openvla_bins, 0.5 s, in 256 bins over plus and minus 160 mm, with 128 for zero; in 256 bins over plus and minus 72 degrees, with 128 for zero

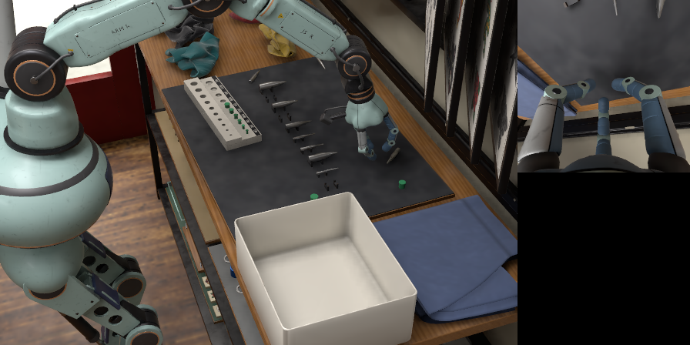R 270 -56 1769, 29 75 60, 46 -66 59, 28, tips 0 -22 147, 20 11 147, -19 11 146. Base. Camera 1151, -3 -78 -62

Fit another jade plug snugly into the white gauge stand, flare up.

176 162 108 128 128 127 50 128 128 128 128 128 128 128 128 128 128 128 128
